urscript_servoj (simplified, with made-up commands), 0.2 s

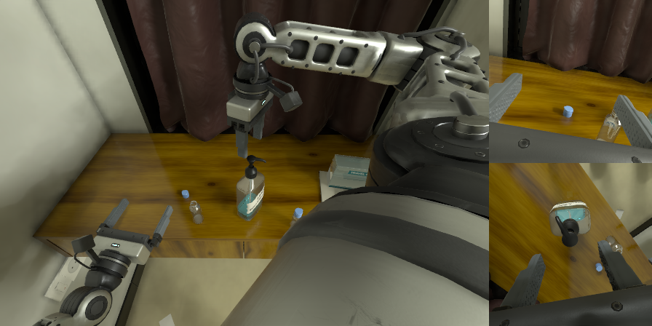R joints 75 84 -68 126 -87 97 28, 328 -340 1038, 1 0 -100, -24 97 0, 64. L joints 49 21 -97 82 83 28 152, 467 -106 894, 53 -85 0, -85 -53 0, 110. Torso joints 462. Base. Head -48 45. Camera 94 -60 1338, 47 -52 -71, -74 -67 0
right: servoj([1.3165, 1.4603, -1.1857, 2.1923, -1.5185, 1.6899, 0.4909])
right: rq_move(107)
left: servoj([0.8479, 0.3636, -1.6947, 1.4239, 1.4468, 0.4852, 2.6504])
left: rq_move(0)
set_torso([0.462])
set_base([0.000, 0.000, 0.0000])
set_head([-0.8364, 0.7868])

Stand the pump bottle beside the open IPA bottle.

right: servoj([1.2942, 1.4774, -1.1973, 2.2057, -1.5360, 1.6599, 0.5299])
left: servoj([0.8473, 0.3638, -1.6938, 1.4245, 1.4482, 0.4844, 2.6484])
set_base([0.000, 0.000, 0.0001])
